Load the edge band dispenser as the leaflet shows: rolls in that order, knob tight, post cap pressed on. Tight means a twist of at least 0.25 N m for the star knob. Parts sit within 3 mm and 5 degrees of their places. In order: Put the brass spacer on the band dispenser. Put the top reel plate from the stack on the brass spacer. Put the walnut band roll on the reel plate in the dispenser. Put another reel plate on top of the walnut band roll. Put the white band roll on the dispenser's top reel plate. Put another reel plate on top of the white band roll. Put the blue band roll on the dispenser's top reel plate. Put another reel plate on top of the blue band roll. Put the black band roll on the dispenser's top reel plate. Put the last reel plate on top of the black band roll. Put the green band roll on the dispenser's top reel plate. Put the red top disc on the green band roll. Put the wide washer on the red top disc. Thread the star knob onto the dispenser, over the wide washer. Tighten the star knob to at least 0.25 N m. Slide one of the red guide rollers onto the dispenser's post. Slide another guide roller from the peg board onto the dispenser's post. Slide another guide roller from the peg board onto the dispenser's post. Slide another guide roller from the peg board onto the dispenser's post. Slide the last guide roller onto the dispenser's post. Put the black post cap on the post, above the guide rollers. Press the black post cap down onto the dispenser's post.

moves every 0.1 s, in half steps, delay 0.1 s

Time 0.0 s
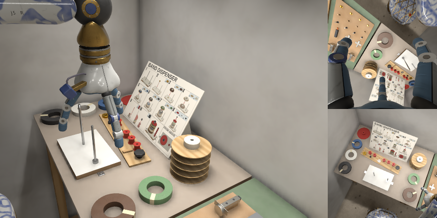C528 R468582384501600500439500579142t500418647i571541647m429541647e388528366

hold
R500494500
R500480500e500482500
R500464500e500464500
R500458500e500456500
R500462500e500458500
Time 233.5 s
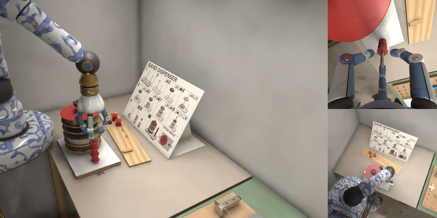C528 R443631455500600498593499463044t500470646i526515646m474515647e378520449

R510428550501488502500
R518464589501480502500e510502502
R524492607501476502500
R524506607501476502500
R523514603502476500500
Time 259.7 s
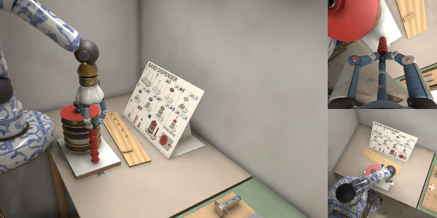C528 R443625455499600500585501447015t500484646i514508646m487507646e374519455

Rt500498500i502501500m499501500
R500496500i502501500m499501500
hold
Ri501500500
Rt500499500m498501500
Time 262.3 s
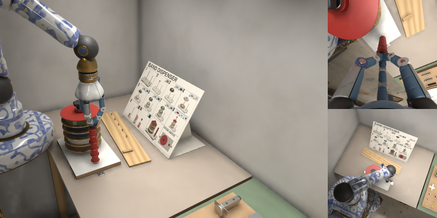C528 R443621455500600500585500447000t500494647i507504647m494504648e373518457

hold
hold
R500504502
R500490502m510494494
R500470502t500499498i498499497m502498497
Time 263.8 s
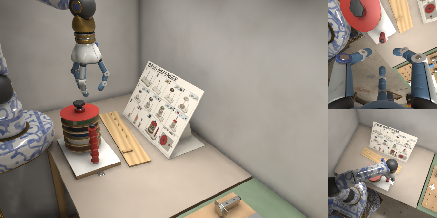C528 R443591455500600500585500447057t500463647i532518646m468518646e364516471

hold
hold
hold
hold
hold
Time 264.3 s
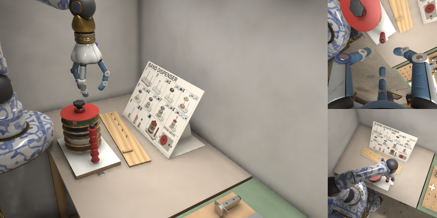C528 R443591456500600500585500447060t500462647i533519646m467519646e364516471

hold
hold
hold
hold
hold
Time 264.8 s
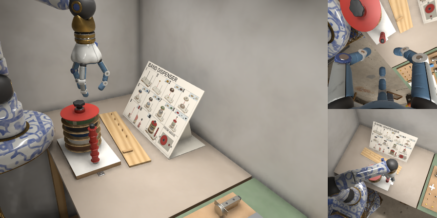C528 R443591455500600500585500447060t500462647i533519646m467519646e364516471

done
